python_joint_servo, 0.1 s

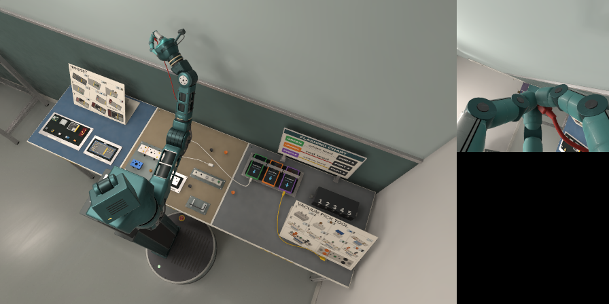R joints -93 90 54 83 -47 137, -159 644 846, -85 49 -17, 15 -9 -99, 0, tips 0 -3 151, 10 6 151, -8 5 151. Torso joints 817. Base. Camera 528 -122 1848, -18 36 -91, 92 38 -3
arm.servo_j([-1.630, 1.567, 0.941, 1.454, -0.813, 2.394])
arm.gripper.move(0.000)
arm.move_thumb(0.000, -0.003, 0.151)
arm.move_index(0.010, 0.006, 0.151)
arm.move_middle(-0.008, 0.005, 0.151)
torso.move(0.817)
base.move(0.000, 0.000, 0.000)

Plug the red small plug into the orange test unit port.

arm.servo_j([-1.630, 1.559, 0.948, 1.455, -0.812, 2.393])
arm.move_thumb(0.000, 0.002, 0.148)
arm.move_index(-0.007, -0.004, 0.139)
arm.move_middle(0.011, -0.008, 0.135)
torso.move(0.825)
